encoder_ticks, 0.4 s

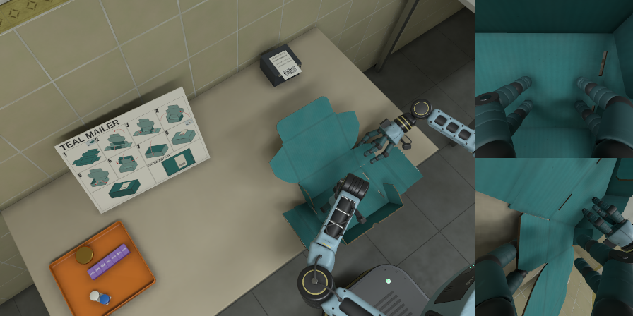R joints 47 39 -47 63 116 -75 -125, 559 -159 53, 4 86 -50, -62 41 66, 58, tips 18 -37 131, 19 37 131, -19 37 131, -19 -37 131. L joints 70 23 -83 90 72 -89 -27, 468 48 17, 0 0 -100, 5 100 0, 56, tips 19 36 131, 19 -36 131, -19 -37 131, -19 37 131. Torso joints 629. Base. Camera 344 538 1331, 33 -23 -92, -58 -81 -1
2588,2490,1518,2764,3365,1194,622,58,18,-37,131,19,37,131,-19,37,131,-19,-37,131,2849,2306,1101,3069,2866,1038,1743,56,19,36,131,19,-36,131,-19,-37,131,-19,37,131,629,0,0,2048

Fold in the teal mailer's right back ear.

2489,2607,1562,3031,3358,1297,653,58,18,-37,131,19,37,131,-19,38,131,-19,-37,131,2839,2307,1094,3063,2858,1052,1742,62,19,35,132,19,-42,132,-19,-35,131,-19,39,132,628,0,0,2048
